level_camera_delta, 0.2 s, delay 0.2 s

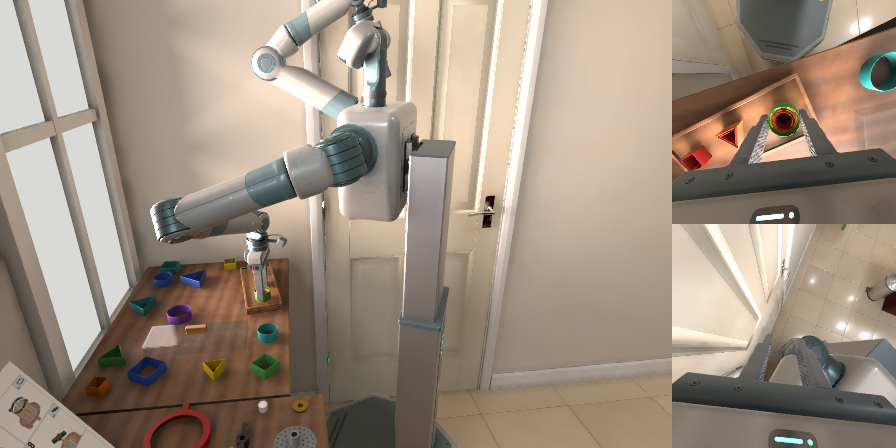R 158 71 1513, 39 91 14, 34 0 -94, 41. L -263 756 1259, 0 100 0, -4 0 -100, 53. Base. Camera 807, -1 38 93, 100 2 0

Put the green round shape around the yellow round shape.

R500500500 L500507500500500500515 B500500500
